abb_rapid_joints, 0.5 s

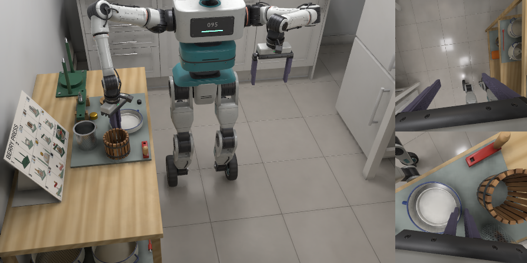R joints -40 126 -6 102 -62 38 -44, 375 -477 44, 0 0 -100, 81 -58 0, 17. L joints 114 34 -92 83 -71 103 -129, 492 181 335, 0 0 -100, 0 -100 0, 128. Torso joints 385. Base. Camera 1923 -364 1354, -74 13 -66, 16 99 1
T_ROB_R: MoveAbsJ [-40.5,126.3,-6.3,102.1,-61.9,37.5,-44.4], vmax, fine, tool0;
T_ROB_R: g_MoveTo 17.3;
T_ROB_L: MoveAbsJ [114.1,33.7,-92.2,83.4,-71.2,103.2,-128.5], vmax, fine, tool0;
T_ROB_L: g_MoveTo 128.0;
Set_torso [385.1];
Set_base [0.0,0.0,0.0];

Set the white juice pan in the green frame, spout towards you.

T_ROB_R: MoveAbsJ [-38.5,126.4,-7.1,102.7,-61.7,38.5,-44.6], vmax, fine, tool0;
T_ROB_R: g_MoveTo 0.2;
T_ROB_L: MoveAbsJ [114.1,33.9,-92.2,83.5,-71.2,103.2,-128.5], vmax, fine, tool0;
Set_base [0.1,0.0,0.0];
